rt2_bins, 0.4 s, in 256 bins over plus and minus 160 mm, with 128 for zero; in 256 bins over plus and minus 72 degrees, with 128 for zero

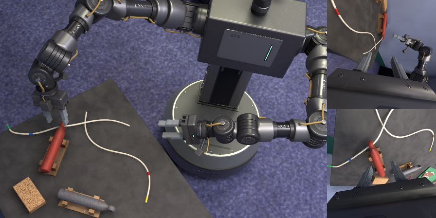R 557 -614 145, 28 21 -94, 5 97 23, 52. L 517 -248 159, 4 -94 -32, -14 -33 93, 56. Camera 1231 -226 1524, -50 -2 -86, -19 98 8

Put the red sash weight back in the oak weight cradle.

0 127 128 129 128 128 128 135 128 128 128 128 128 128 126
